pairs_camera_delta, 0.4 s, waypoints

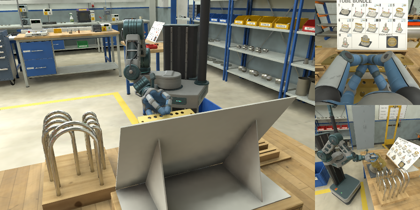R 26 31 930, 35 45 -82, -68 73 11, 4, tips 0 -10 156, 10 0 156, 0 12 155, -12 0 155. Base. Camera 561, -2 -93 -37

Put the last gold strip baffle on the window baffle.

position x=-8 y=+6 z=+0 rotation rx=-4.7 ry=+0.6 rz=-1.6 grip=-4 thumb thumb_x=+1 thumb_y=+20 thumb_z=-13 index index_x=-30 index_y=-2 index_z=-23 middle middle_x=+4 middle_y=-26 middle_z=-18 ring ring_x=+27 ring_y=-2 ring_z=-19 | base forward=+0 left=+0 turn_left=+0.0
